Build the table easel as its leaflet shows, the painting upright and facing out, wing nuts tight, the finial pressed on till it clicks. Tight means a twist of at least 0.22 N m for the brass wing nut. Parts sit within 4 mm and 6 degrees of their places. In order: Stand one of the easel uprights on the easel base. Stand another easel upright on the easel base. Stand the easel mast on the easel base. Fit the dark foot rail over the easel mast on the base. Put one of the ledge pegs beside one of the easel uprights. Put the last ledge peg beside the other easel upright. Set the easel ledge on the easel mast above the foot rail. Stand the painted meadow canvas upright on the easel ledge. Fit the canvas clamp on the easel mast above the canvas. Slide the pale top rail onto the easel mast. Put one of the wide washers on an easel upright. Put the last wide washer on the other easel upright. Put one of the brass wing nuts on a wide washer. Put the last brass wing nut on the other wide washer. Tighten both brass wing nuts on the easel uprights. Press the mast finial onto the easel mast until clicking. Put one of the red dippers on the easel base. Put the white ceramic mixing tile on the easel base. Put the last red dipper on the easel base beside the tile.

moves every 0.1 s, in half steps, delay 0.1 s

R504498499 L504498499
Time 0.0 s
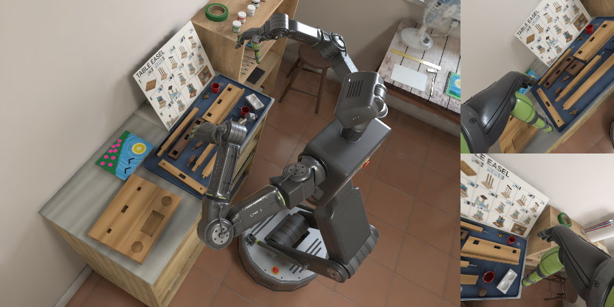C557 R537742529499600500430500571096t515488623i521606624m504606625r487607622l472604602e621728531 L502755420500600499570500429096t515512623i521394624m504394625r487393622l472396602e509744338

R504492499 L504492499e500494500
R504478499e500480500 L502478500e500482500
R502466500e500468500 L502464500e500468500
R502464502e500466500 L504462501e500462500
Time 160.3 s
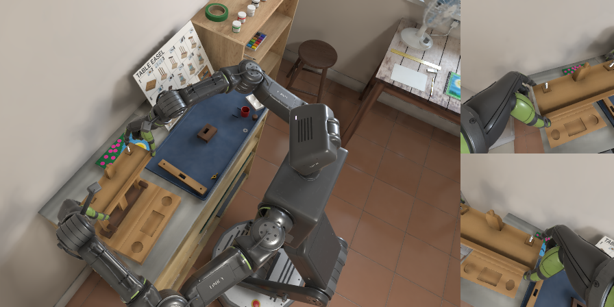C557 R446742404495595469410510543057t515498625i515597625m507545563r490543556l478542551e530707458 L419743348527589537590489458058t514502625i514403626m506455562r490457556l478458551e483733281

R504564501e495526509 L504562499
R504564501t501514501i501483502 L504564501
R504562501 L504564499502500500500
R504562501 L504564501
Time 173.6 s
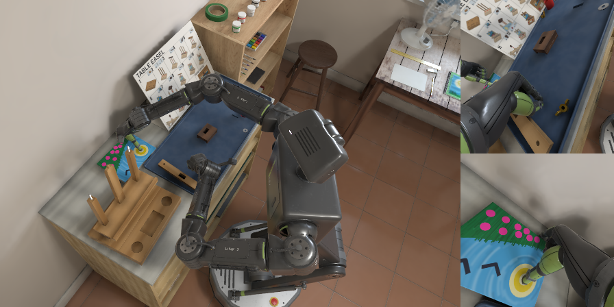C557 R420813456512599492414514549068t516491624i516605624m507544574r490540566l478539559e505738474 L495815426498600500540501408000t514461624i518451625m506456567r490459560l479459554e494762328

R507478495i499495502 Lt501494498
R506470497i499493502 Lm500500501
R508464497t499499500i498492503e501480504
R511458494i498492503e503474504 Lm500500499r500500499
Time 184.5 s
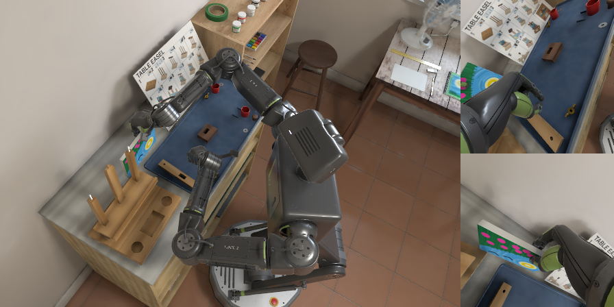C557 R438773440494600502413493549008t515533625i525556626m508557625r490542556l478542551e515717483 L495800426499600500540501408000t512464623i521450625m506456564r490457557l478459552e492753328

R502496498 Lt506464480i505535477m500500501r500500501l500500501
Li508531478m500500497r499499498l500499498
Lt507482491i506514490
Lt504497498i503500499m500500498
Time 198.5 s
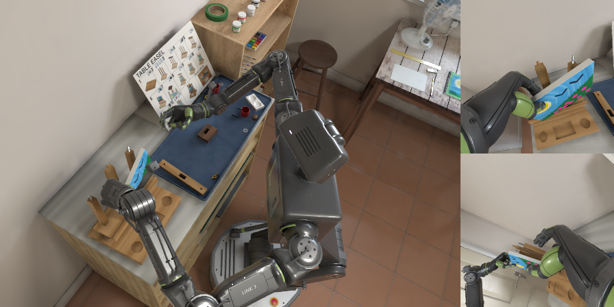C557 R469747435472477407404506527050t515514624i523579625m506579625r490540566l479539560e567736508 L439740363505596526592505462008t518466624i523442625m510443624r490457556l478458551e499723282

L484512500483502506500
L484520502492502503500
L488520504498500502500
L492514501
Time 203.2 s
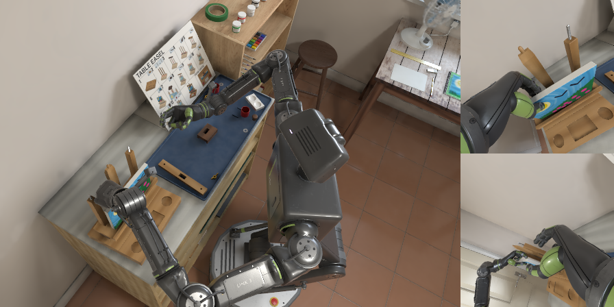C557 R469747434472477407404506527050t515514624i523579625m506579625r490540566l479539560e567736509 L433754364503599513584505446009t515466624i522442625m508443624r490457556l478458551e497729286

L502500500500506500500i498521490m497519489
L504502497i496518492
Lt503456476i495514494m497518490
Lt504457476i497517492m500515492
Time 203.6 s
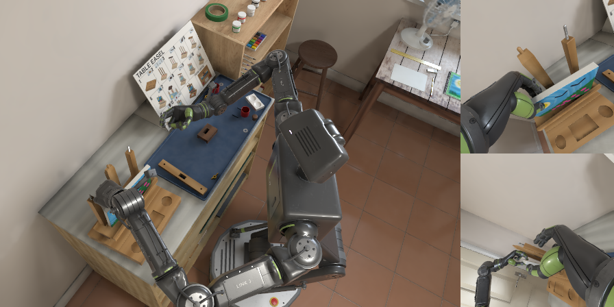C557 R469747434472477407404506527050t515514624i523579625m506579625r490540566l479539560e567736509 L433754364502599513582505443009t514467624i523443624m505443624r490457556l478458551e497730286

hold
Li496516493m497518490
Lt497479493i495513494m496511494
L504498499t498479494i494516492m496516490
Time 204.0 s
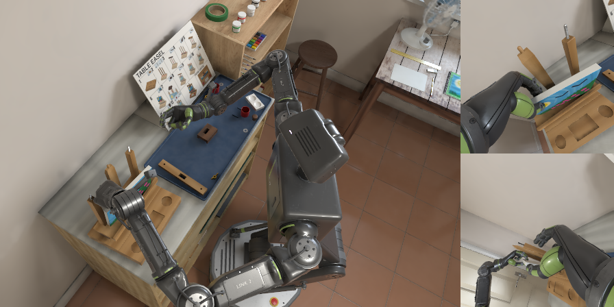C557 R469747434472477407404506527050t515514624i523579625m506579625r490540566l479539560e567736509 L433754364502599513582505444009t515467624i526444624m508443624r490457556l478458551e497730286

hold
Li498513494m499516490
Lt502476494m503515490
Lt502476494i498512495m502515490
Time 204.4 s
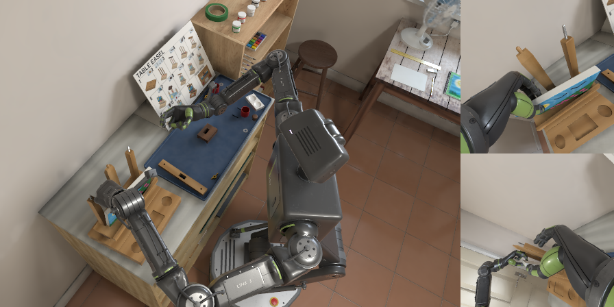C557 R469747434472477407404506527050t515514624i523579625m506579625r490540566l479539560e567736509 L433754364503599512582505443009t512471626i522447623m504446622r490457556l478458551e496730286

Lt502477494
hold
hold
hold
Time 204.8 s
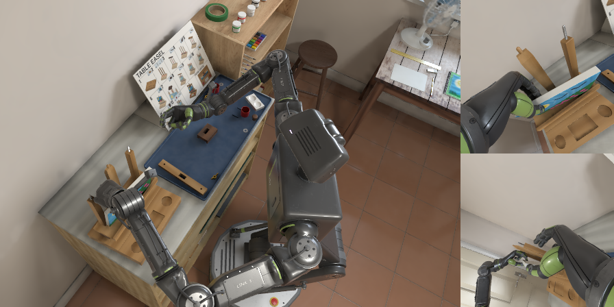C557 R469747434472477407404506527050t515514624i523579625m506579625r490540566l479539560e567736508 L433754364503599513582505443010t511472626i519447623m503447621r490457556l478458551e496730286

hold
hold
L501502496
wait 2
L499496496
L500492498
L502488498
L504486499
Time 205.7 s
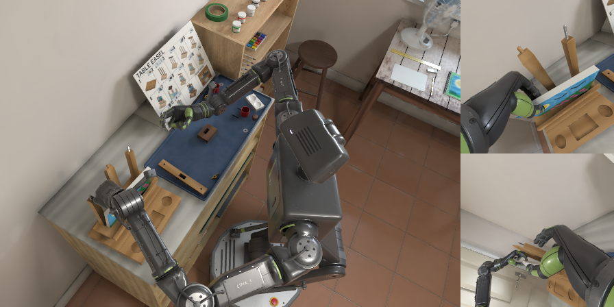C557 R469747434472477407404506527050t515514624i523579625m506579625r490540566l479539560e567736509 L433754364503599512582505443009t512472626i519447623m503448621r490457556l478458551e496729287

hold
hold
hold
hold
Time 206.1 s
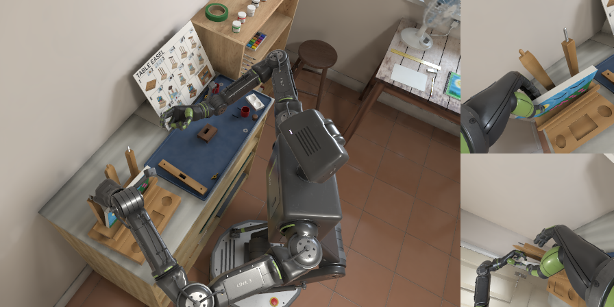C557 R469747434472477407404506527050t515514624i523579625m506579625r490540566l479539560e567736508 L433752364503599512582505443009t512472626i519447623m503448621r490457556l478458551e496729287

hold
L502496498
L502494498
Le500490502
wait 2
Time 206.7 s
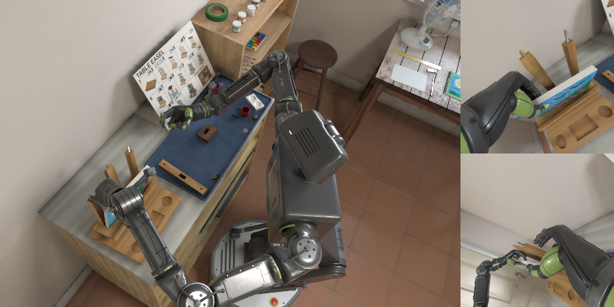C557 R469747434472477407404506527050t515514624i523579625m506579625r490540566l479539560e567737509 L433752364503599512582505443009t512472626i519447623m503448621r490457556l478458551e496728287

hold
L509496495504496499500
L517496492506490497500
L519500489508488497500
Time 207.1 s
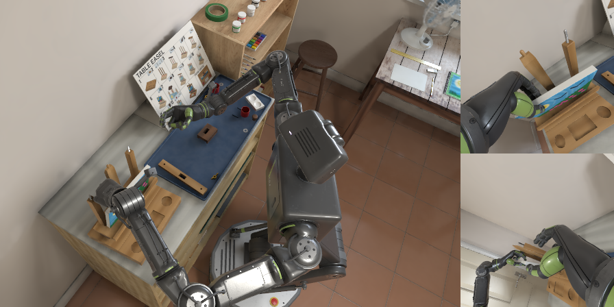C557 R469747434472477407404506527050t515514624i523579625m506579625r490540566l479539560e567737509 L434752364503599514584505446009t512472626i519447623m503448621r490457556l478458551e497728285

L519504489506488497500
L513504492504492497500
hold
hold
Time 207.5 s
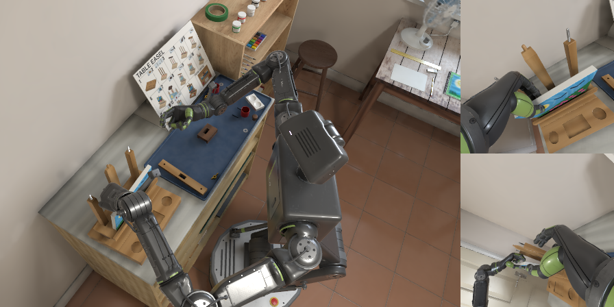C557 R469747434472477407404506527050t515514624i523579625m506579625r490540566l479539560e567737509 L437753362503598518587506452009t512472626i519447623m503448621r490457556l478458551e499729282

hold
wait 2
L502500500
L502504500498500500500
L502506502
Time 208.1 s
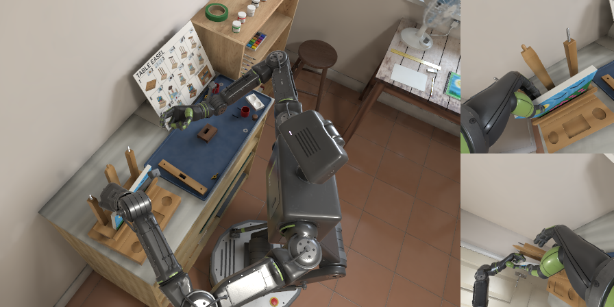C557 R469747434472477407404506527050t515514624i523579625m506579625r490540566l479539560e567737509 L437753363504598517587505451009t512472626i519447623m503448621r490457556l478458551e498729283

L502506502498500502500
hold
L504502497
hold
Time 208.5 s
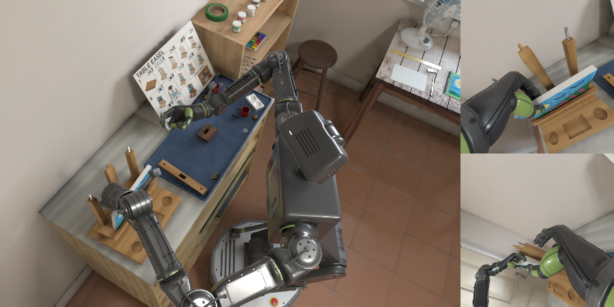C557 R469747434472477407404506527050t515514624i523579625m506579625r490540566l479539560e567737509 L437754363503599516587506451009t512472626i519447623m503448621r490457556l478458551e498729283

hold
Lt501482496i500509496m501510494
L502500498t500494499i500503499m500504498
Lt500501500i500499500m500499500
Lt501503499i500497500m501497500
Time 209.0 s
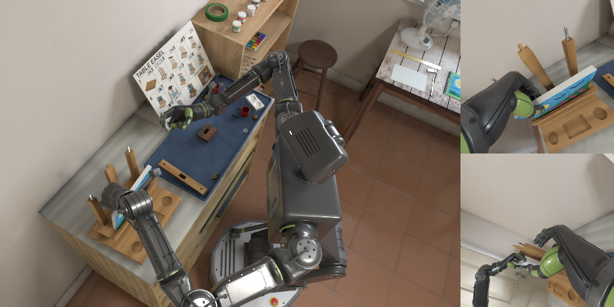C557 R469747434472477407404506527050t515514624i523579625m506579625r490540566l479539560e567737509 L437754363503599516587506451011t511473626i519447623m502448621r490457556l478458551e498729283

L496498501505496505500t501504499i500495500m500495500
L491496505510492513500t502507499i502486502m501486503r500502503l501502503
L489494508512490515500t502502499i503489502m501488504r500503504l500501504
L489494506512490517500t502498499m503493503r500500505l501502505
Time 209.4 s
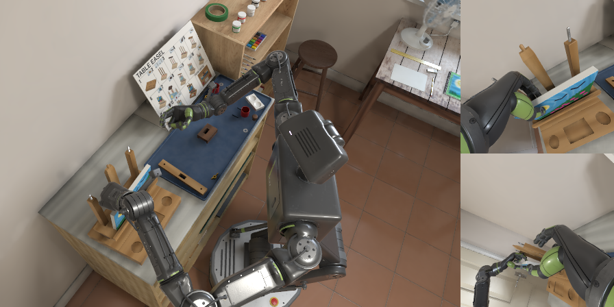C557 R469747434472477407404506527050t515514624i523579625m506579625r490540566l479539560e567737509 L435754364496598520589513455027t513479625i520437624m503437623r490458558l478459552e499731282

L487496506512490517500i503498500m503498501r500500503l500501502
L487498508512490517500t501497500m502499501r500500502l500500502
L487498508512490517500t501498500r500500502l500500502
L489500506512490515500i501499501r500500502
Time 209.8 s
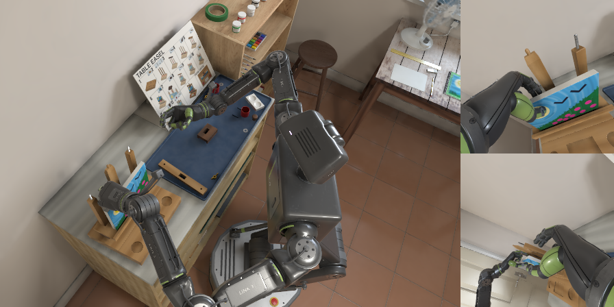C557 R469747434472477407404506527050t515514624i523579625m506579625r490540566l479539560e567737509 L431754367482594528589527464028t515475625i523433625m506433625r490459562l478460556e499734280

L490500503509492511500r500500502l501500502
L496498503505494507500r500500502
L500498500
Ll500501501
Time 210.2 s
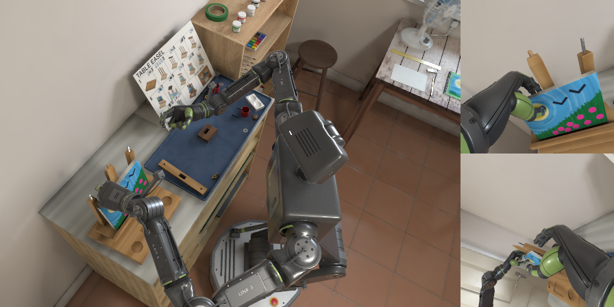C557 R469747434472477407404506527050t515514624i523579625m506579625r490540566l479539560e567737509 L428754368474591531589536471028t515475625i524432626m506433625r490459565l479460558e499736280

Lr500501501
hold
L504496497t500505500i500495500m500494500
L507488495t500506500i500494500m500493500
L511478492
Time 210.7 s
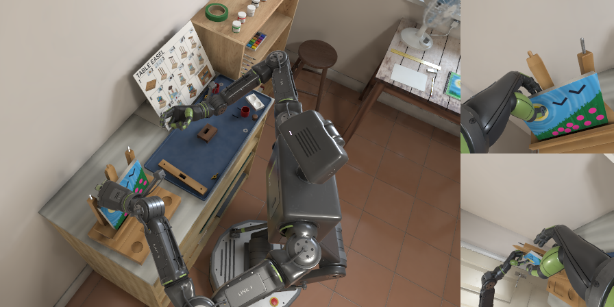C557 R469747434472477407404506527050t515514624i523579625m506579625r490540566l479539560e567737509 L429753368474591531589536471036t515478625i524428626m506428625r490460566l478461559e500736280

L515468490
L519464489
L521460489e507478489
L521460489e508474487
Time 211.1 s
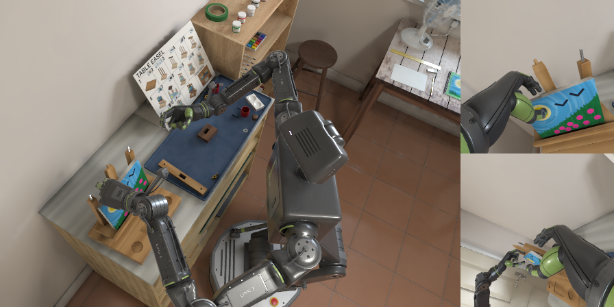C557 R469747434472477407404506527050t515514624i523579625m506579625r490540566l479539560e567737509 L432746366474591531589536471040t515480625i524426626m506426625r490460566l478461559e501732278

L517468490
L513480492
L507488495
hold
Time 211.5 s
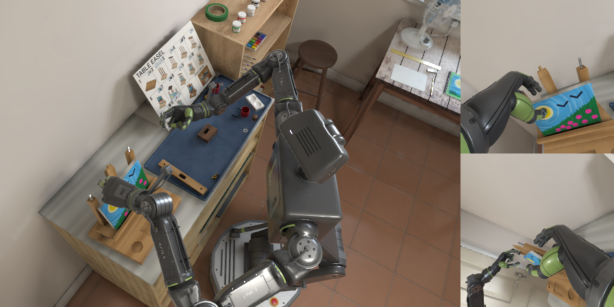C557 R469747434472477407404506527050t515514624i523579625m506579625r490540566l479539560e567736508 L435741365474591531589536471040t515480625i524426626m506426625r490460566l478461559e502729277

L502496498
hold
L508498497
L532498496
L558498494
